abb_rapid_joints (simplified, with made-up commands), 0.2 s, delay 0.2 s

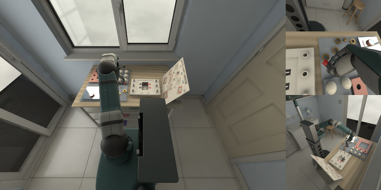R joints 79 56 61 76 -122, 133 -582 865, -48 -22 -85, 56 67 -48, 12, tips 16 33 124, 22 60 125, 4 60 126. Torso joints 583. Base. Head -90 52. Camera -60 98 1528, 0 -62 -79, -100 0 0
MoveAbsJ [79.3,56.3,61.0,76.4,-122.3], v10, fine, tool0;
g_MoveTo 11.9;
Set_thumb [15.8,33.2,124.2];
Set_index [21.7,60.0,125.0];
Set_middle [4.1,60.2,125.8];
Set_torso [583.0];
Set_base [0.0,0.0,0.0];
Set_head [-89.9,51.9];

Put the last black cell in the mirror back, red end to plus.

MoveAbsJ [81.2,65.7,43.6,99.3,-160.1], v500, fine, tool0;
g_MoveTo 0.0;
Set_thumb [17.2,51.1,118.2];
Set_index [20.9,49.0,121.1];
Set_middle [4.4,52.3,122.7];
Set_base [-0.1,0.0,0.0];
Set_head [-89.8,51.9];
